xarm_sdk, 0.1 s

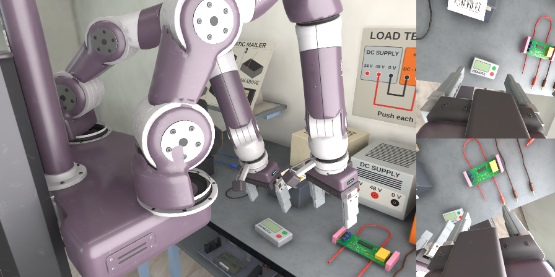R 386 -302 163, 24 -5 -97, -25 -97 -1, 74. L 387 -129 110, 32 -11 -94, 3 -99 13, 94. Base. Camera -188 -555 579, 61 70 -38, 74 -67 -5
right.set_servo_cartesian([386.4, -302.5, 163.5, -179.6, -14.0, -14.4])
right.set_gripper_position(669)
left.set_servo_cartesian([387.2, -129.2, 110.0, 172.4, -18.5, 4.0])
left.set_gripper_position(850)
base.move(0.0, 0.0, 0.0)

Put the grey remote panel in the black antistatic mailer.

right.set_servo_cartesian([414.6, -299.1, 150.3, -172.6, -25.8, -2.2])
left.set_servo_cartesian([382.5, -142.4, 92.9, 179.3, -22.6, -6.9])
